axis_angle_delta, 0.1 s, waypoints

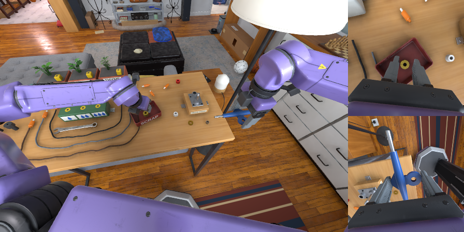R 447 -157 139, 0 0 -100, -94 -34 0, 70. L 485 228 51, 42 -4 -91, -9 -100 0, 34. Base. Head 10 54. Camera 143 43 515, 57 8 -82, 17 -99 2

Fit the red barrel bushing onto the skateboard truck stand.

right position: -0.1 0.0 0.0; rotation: -0.71 0.70 -0.11 0.4; gripper: 6.0
left position: 3.0 -1.3 4.4; rotation: 0.14 0.98 -0.17 0.4
base: 0.0 0.0 0.0
